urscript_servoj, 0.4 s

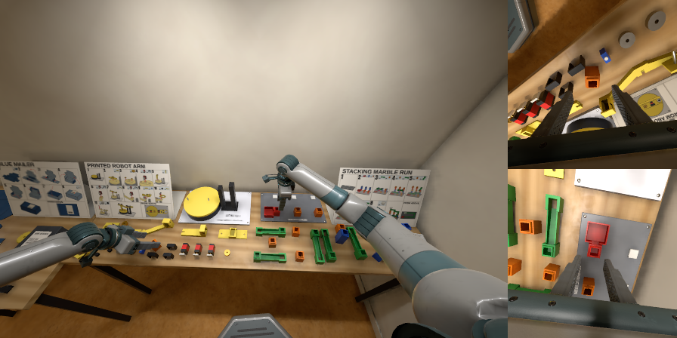R joints 45 25 -53 89 49 -99 141, 621 -167 106, 1 0 -100, 100 -8 1, 45. L joints 25 75 -61 111 57 -39 9, 486 427 80, 36 -23 -91, 54 84 0, 77. Torso joints 882. Base. Camera 138 -2 812, 72 -5 -69, -6 -100 0
servoj([0.7874, 0.4338, -0.9282, 1.5475, 0.8522, -1.7355, 2.4655]) # right
rq_move(165) # right
servoj([0.4365, 1.3128, -1.0712, 1.9449, 1.0024, -0.6781, 0.1523]) # left
rq_move(101) # left
set_torso([0.882])
set_base([0.000, 0.000, 0.0000])

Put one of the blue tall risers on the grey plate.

servoj([0.7217, 0.7049, -0.8620, 1.8243, 0.9899, -1.7718, 2.3315]) # right
set_base([0.000, 0.000, 0.0001])
